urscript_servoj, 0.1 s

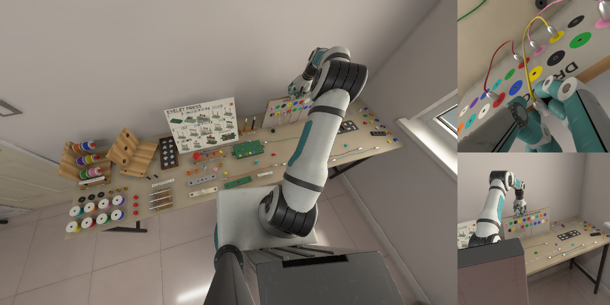R joints 25 49 66 6 57 -35, 712 -279 273, 15 2 -99, 98 12 15, 38, tips 0 28 100, 15 -5 147, 15 21 147, -16 21 146, -16 -5 147. Torso joints 789. Base. Camera 9 180 917, 48 -4 -88, -8 -100 0
servoj([0.4341, 0.8511, 1.1574, 0.0970, 1.0029, -0.6034])
rq_move(194)
set_thumb([0.000, 0.028, 0.100])
set_index([0.015, -0.005, 0.147])
set_middle([0.015, 0.021, 0.147])
set_ring([-0.016, 0.021, 0.146])
set_little([-0.016, -0.005, 0.147])
set_torso([0.789])
set_base([0.000, 0.000, 0.0000])

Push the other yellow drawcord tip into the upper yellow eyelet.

servoj([0.4493, 0.7961, 1.2703, 0.1611, 0.8711, -0.6192])
set_thumb([0.000, 0.028, 0.101])
set_index([0.015, -0.005, 0.146])
set_ring([-0.016, 0.021, 0.147])
set_little([-0.015, -0.004, 0.146])
set_base([0.000, 0.000, -0.0001])
